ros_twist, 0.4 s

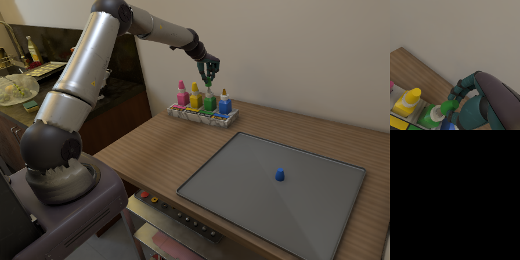R 779 131 180, 4 0 -100, 100 4 4, 15, tips 14 31 124, 24 60 125, 7 61 126, -10 43 56, -22 42 51. Base. Camera -98 -552 627, 63 57 -53, 62 -78 -11

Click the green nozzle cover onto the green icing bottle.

twist: {linear: {x: 0.000, y: -0.006, z: 0.000}, angular: {x: 0.00, y: 0.00, z: 0.00}}
gripper: {position: 0.000}
thumb: {thumb_x: 0.005, thumb_y: 0.001, thumb_z: 0.002}
index: {index_x: 0.000, index_y: 0.000, index_z: 0.000}
middle: {middle_x: 0.000, middle_y: 0.000, middle_z: 0.000}
ring: {ring_x: 0.000, ring_y: 0.000, ring_z: 0.000}
little: {little_x: 0.000, little_y: 0.000, little_z: 0.000}
cmd_vel: {linear: {x: 0.000, y: 0.000}, angular: {z: 0.000}}
